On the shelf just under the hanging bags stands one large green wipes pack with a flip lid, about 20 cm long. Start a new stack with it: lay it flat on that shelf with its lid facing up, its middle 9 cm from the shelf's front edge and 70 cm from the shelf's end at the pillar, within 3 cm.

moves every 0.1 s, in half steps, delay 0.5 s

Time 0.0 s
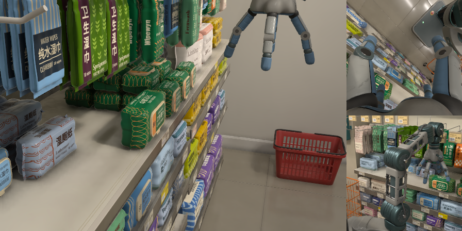C522 R557559496500600500474500403160t500407658i593500658m500593658r407500658e617519464

hold
R493506502501496503500
R480514503504490508500
R459528506508482514500
R440540507512474519500
R425548506516466525500e498500476
R415550505519462529500
R409548498521460529500
R413544500521460529500
R412540495523462530500
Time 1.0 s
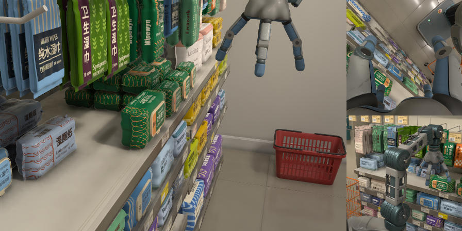C522 R548564497491599504486503401160t500407658i593500658m500593658r407500658e617519464

R410536490523462530500
R415528488523464530500
R424524487521468529500
R438518488517476523500
R455512488513482516500
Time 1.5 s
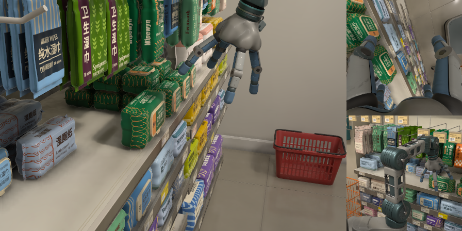C522 R525576497463592513519521404160t500407658i593500658m500593658r407500658e615519461

R475506493509490510500
R491502497
R498500499
hold
hold
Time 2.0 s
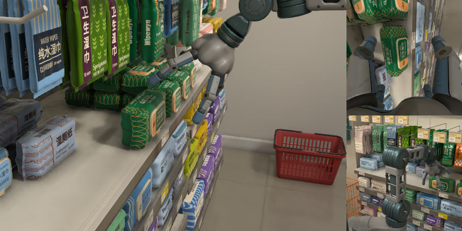C522 R506582494441579515536542417160t500407658i593500658m500593658r407500658e612519461

R495506502
R486514508
R474526514499500497500
R461536520498502495500
R452538520498502493500
R451534522498502493500
R461524520500502496500
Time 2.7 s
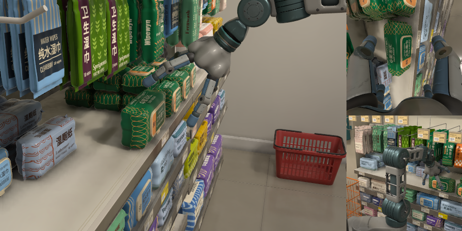C522 R504583494439578516536545418160t500407658i593500658m500593658r407500658e610519462

R470516512499502497500
R483508506
hold
R499500502
hold
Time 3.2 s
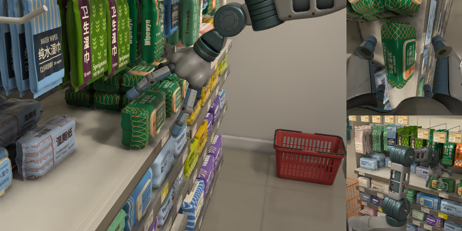C522 R493592499444581515537541417160t500407658i593500658m500593658r407500658e594521466

Rt500501500i499500500m500499500r501500500
R493502502499500497500t500505500i495500500m500495500r505500500
R481506506498500493500
R476512508499500491500t500504500i496500500m500496500r504500500
R478514507499500491500t500504500i496500500m500496500r504500500
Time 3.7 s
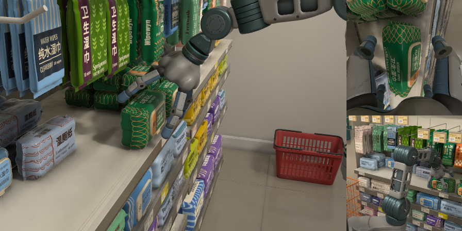C522 R490594500445582515537540416160t500407658i593500658m500593658r407500658e591522467

R485514505498500493500t500504500i496500500m500496500r504500500
R490518503498500495500t500504500i496500500m500496500r504500500
R495518502t500504500i496500500m500496500r504500500
R498510499t500504500i496500500m500496500r504500500
R501506498t500504500i496500500m500496500r504500500
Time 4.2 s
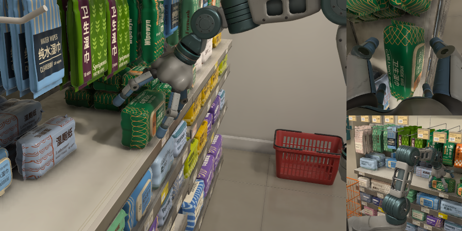C522 R486596502450585514539537416155t500413658i587500658m500587658r413500658e585524468

Rt500504500i496500500m500496500r503500500
Rt500504500i497500500m500496500r503500500
Rt500504500i497500500r503500500
Rt500501500i497500500m500501500r503500500
Rt500498500i501500500r503500500
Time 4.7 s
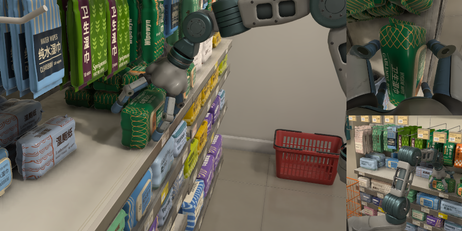C522 R484599502452586513540535415142t500420658i581500658m500581658r419500658e581525469

Rt500505501i494500501m500493501r506500501
Rt500516501i479500502m500477502r520500502
R502500501t500525500i464500500m500463500r534500500
Rt500525499i463500498m500463498r536500498
R500506500
Rt500519500i468500498m500468498
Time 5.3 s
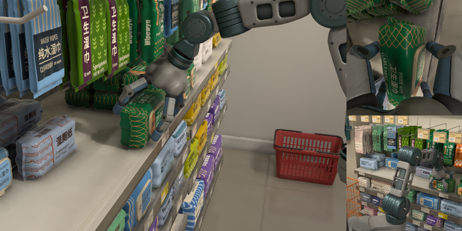C522 R484599502452586513540535416138t500422658i578500658m500579658r423500658e581525469

R500510500r530500499
R504510500
R507510498
R508510496501500498500
R508510496i474499498m500474498r530499499
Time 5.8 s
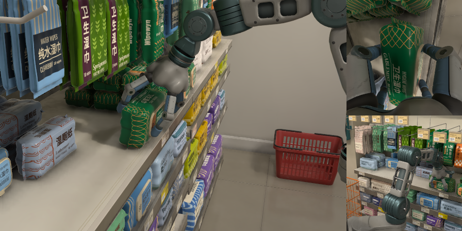C522 R485598502451586513540535416117t500433657i569500659m500569659r432500658e582525469

R510510497i475499498m500476498r531499499
R511508498i476499498r531499499
R512506496500500500500t500518500i477498498m499478498r530498498
R511504498i478498498m499479498r530498498
R511502498502500501500t500516500i479498498m499480498r529498498
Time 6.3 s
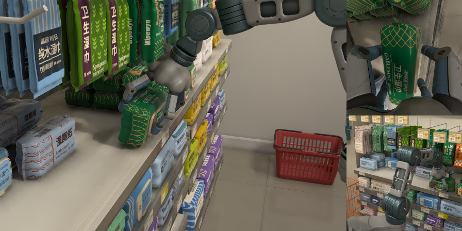C522 R486597502451586513540536416111t500433658i564500660m500563660r433500658e583524468

R512498496501500503500i479497497m499480497r527497498
R517494496500500504500i479497497m498480497r526497498
R519492494502500505500i479497497m498480497r525497498
R524488494504500506500i480497498m498480498r524497499
R526482493502500507500i480496498m498480498r524496499
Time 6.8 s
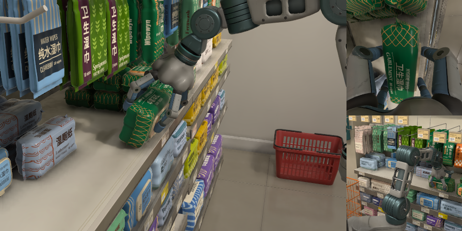C522 R488596501450586513540536416104t500437658i560500660m500560660r437500659e587523467

R526482493502500507500i480496498m498480498r524496499
R524482494i480496498m498480498r524496498
R522484493501500503500i480496498m498480498r525496498
R517488496i480496498m498480498r525496498
Ri480495498m498480498r525495498
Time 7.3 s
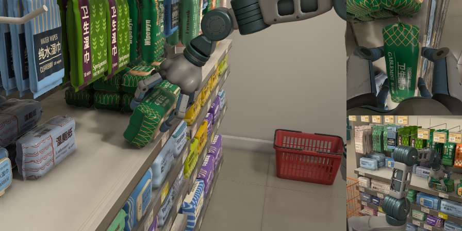C522 R493595500446583515538540416102t500438658i559500660m500559660r438500659e595521466

Ri480495498m497480498r525495498
Ri480495498m497481498r525495498
Ri480495498m497481498r525495498
R508494495499502504500i480495498m497481498r525495498
R520492486495508507500t500513500i480495498m497481498r525495498
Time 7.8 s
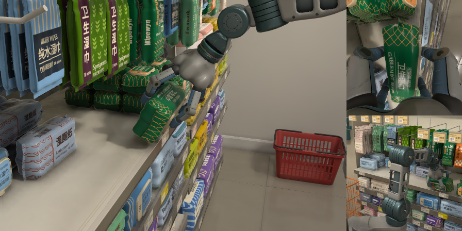C522 R498591498444581516536542417102t500438658i559500660m500559660r438500659e601520464

R529492481491514507500i480495498m497481498r525495498
R525494477488518508500i480495498m497481498r525495498
R518496475482526508500t500514500i480495498m497482498r525494498
R513496471477532511500i481494498m497482498r525494498
R509496469470542512500i481494497m497482498r525494497e521498495
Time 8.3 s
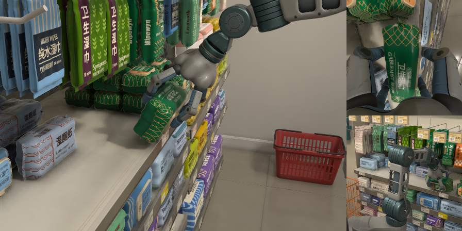C522 R500591497442580516534541415102t500438658i559500660m500559660r438500659e603520463

R506496466461550513500i480494497m497482498r525494497
R502496465456556516500i480494497m497482498r525494497
R499498463453558517500i480494497m497482498r525494497
R496498464453560517500i480494497m497482498r525494497
R494496466453560517500i481494497m497482498r525494497
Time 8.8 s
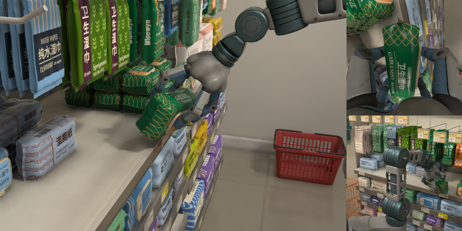C522 R505590490440578517505525403102t500439659i560500660m500560660r439500659e611519460

R489496466451560518500i481494497m497483498r525494497
R489498466448562519500t500514499i481494497m497483498r525494497
R491498467447562521500i481494498m497483498r525494497
R492498465447562523500i481494498m497483498r525493497
R490496464447560523500i481493498m497483498r525493497
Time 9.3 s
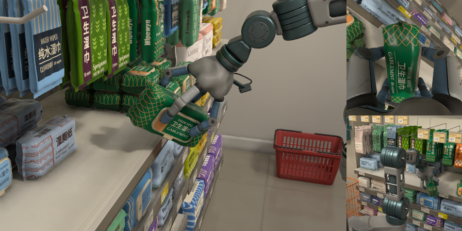C522 R504590481438576517453481414102t500439659i560500660m500560660r439500659e613519458

R489496466447558521500i481493498m497483498r525493497
R487498465447558521500i481493498m497483498r525493497
R483498466446558525500i481493498m497483498r525493497
R478498468448556525500t500514499i481493498m496483498r525493497
R474498471448552525500i481493498m496484498r526493497
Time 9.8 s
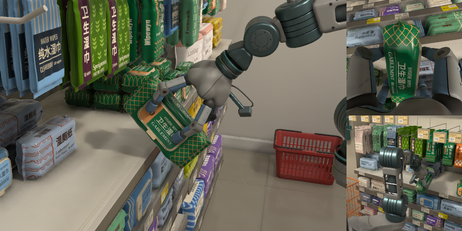C522 R501590472433572518426439471101t500439658i560500659m500560660r439500659e613520456

R471498474452546525500i481493498m496484498r526493497
R470498478457540523500i481493498m496484498r526493497
R463500484464532521500i481493498m496484498r526493497
R454506491471526519500t500515499i481493498m496484498r526493497e452494493
R447512499479520518500i481493498m496484498r526493497
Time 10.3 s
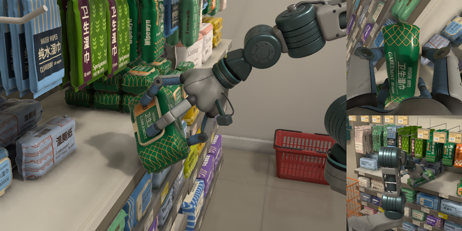C522 R496590463428567520444428541101t500439658i560500659m500560660r439500659e609520452

R443516504484514515500i481493498m496484498r526492497
R445516510489508511500i481492498m496484498r526492497
R451516512497502507500i481492498m496484498r526492497
R462514511i481492498m496485498r526492497
R469512508i481492498m496485498r526492497
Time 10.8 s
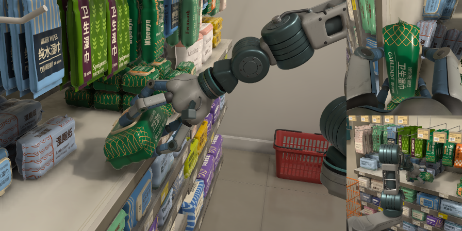C522 R484591460423560521473439575101t500439658i560500659m500560660r439500659e598519449

R481510506i481492498m496485498r526492497
R490510505i482492498m496485499r526492497
R495508502501500503500i482492498m496485499r526492497
R500508500i482492498m496485499r526492497
R501506498i482492498m496485499r526492497
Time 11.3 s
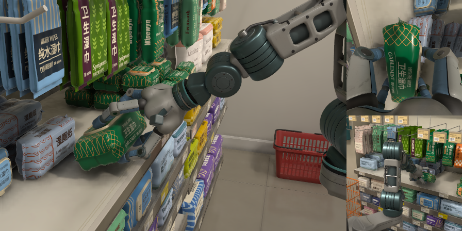C522 R472596462420557521480442579101t500439658i560500659m500560659r439500659e584520447

Ri482492498m496485499r526492497
R500498500500502500500i482492498m496485499r526492497
R502498501i482492498m496485499r526492497
Ri482492498m496485499r526492497
Rt500516499i482491498m496486499r526491497
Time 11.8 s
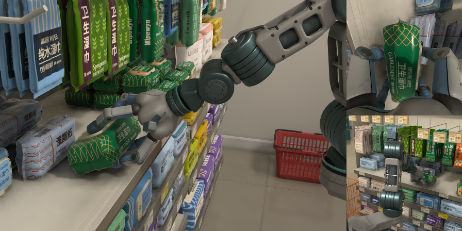C522 R470599463420556522480441578101t500439658i560500659m500560659r439500659e580520447

R502496501499500502500i482491498m496486499r526491497
R500498500t500511500i487496499m497490499r519496499
R500498500500500500500t500503500i496498500m499497500r505498500
Rt500499500i501500500m500501500r499500500
R503498499t500497500i503500500m500503500r497500500
Rt500494500i505500500m500505500r495500500
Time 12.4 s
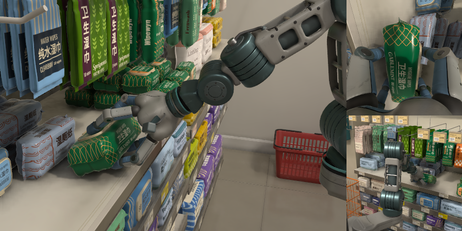C522 R470599463420556522480441579101t500439658i560500659m500560660r439500659e580520447

Rt500479499i521500499m500521499r479500499
Rt500466497i528500499m500529499r468500498
Ri525500498m500525498r468500495
Rt500479496i515500498m500515498r472500492
Rt500483494r478500491
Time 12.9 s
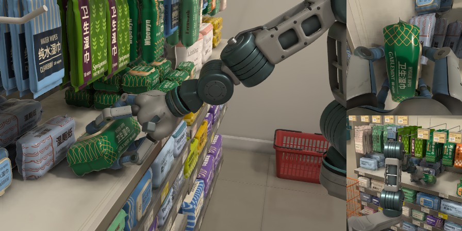C522 R470599463420556522481441579107t500437659i562500659m500562660r437500659e580520447

Rr480500490
R509520499t500489494
R514520497t500490494
R518518496t500492495r487500492
R523518496t500495497r489500493
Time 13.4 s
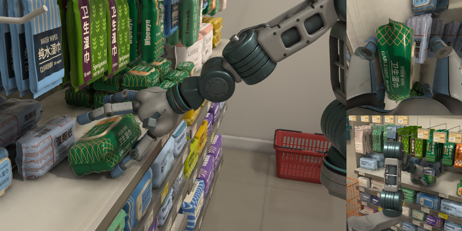C522 R470596463419555522482441579160t500407659i592500658m500592658r408500659e581520447

R528516493t500498498r491500494
R533512491500500496500t500499499r493500495
R538506489498500493500t500500499r494500496
R543494488t500503501r506500503
R550482487498500493500t500506503r511500506
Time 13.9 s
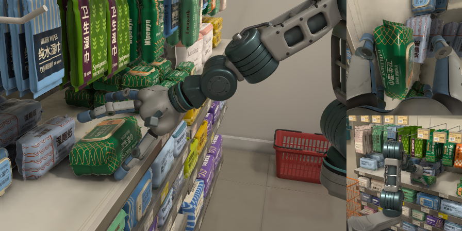C522 R471596462419555522481441579160t500399655i593500658m500594658r401500656e584520447

R555480484497500490500t500506503
R555478484497500490500r507500503
R553480483497500490500
R544482486499500491500
R531486490498500493500
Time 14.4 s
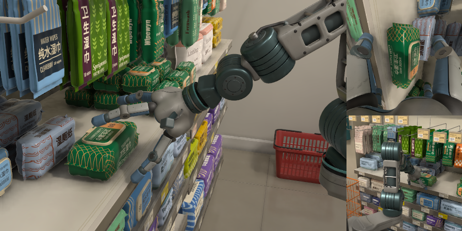C522 R481596460422558522479443579160t500402655i593500658m500594658r398500653e594519448

R517492496
R504498500499500497500
hold
hold
hold
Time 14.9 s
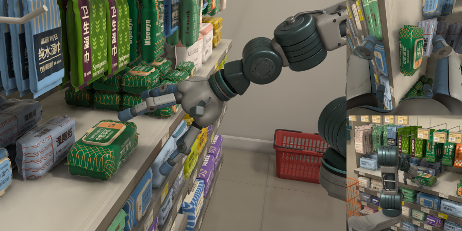C522 R495590456426564520475446580160t500406657i593500658m500594658r407500657e609521450

hold
hold
hold
hold
hold
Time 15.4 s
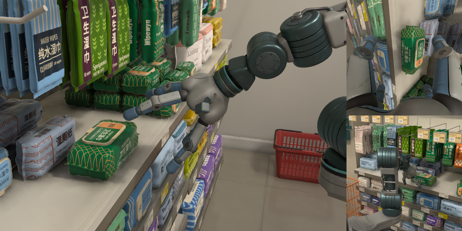C522 R496590456427566520474447581160t500406657i593500658m500594658r407500657e609521451

hold
hold
hold
hold
hold
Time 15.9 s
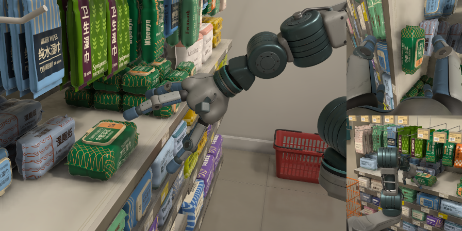C522 R496590456427566520474447581160t500406657i593500658m500594658r407500657e609521451

hold
hold
hold
hold
hold
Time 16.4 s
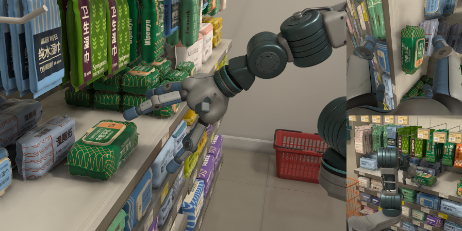C522 R496590456427566520474447581160t500406657i593500658m500594658r407500657e609521451

done
